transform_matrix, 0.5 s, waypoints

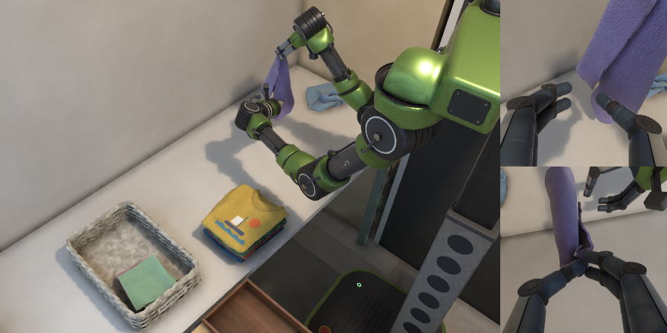R 652 -178 1168, 60 4 -80, 8 99 11, 0, tips 0 -7 141, 12 8 144, -12 7 143. L 676 -119 991, 60 -68 -42, -75 -66 0, 31, tips 0 25 146, 12 -24 147, -12 -24 146. Base. Camera -140 978 2050, 44 -54 -72, -77 -64 1
right matrix: -0.795 0.083 0.601 0.652 0.130 0.991 0.036 -0.178 -0.593 0.107 -0.798 1.168; gripper: 0.000; thumb: 0.000 -0.007 0.141; index: 0.012 0.008 0.144; middle: -0.012 0.007 0.143
left matrix: 0.276 -0.752 0.598 0.676 -0.320 -0.659 -0.681 -0.119 0.906 -0.004 -0.423 0.991; gripper: 0.031; thumb: 0.000 0.025 0.146; index: 0.012 -0.024 0.147; middle: -0.012 -0.024 0.146
base: 0.000 0.000 0.000

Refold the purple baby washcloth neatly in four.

right matrix: -0.795 0.082 0.601 0.652 0.129 0.991 0.036 -0.178 -0.593 0.106 -0.798 1.168; thumb: 0.000 0.015 0.128; index: 0.012 -0.010 0.135; middle: -0.012 -0.011 0.135
left matrix: 0.276 -0.752 0.598 0.696 -0.320 -0.659 -0.681 -0.158 0.906 -0.004 -0.423 0.988; gripper: 0.032; middle: -0.012 -0.024 0.147
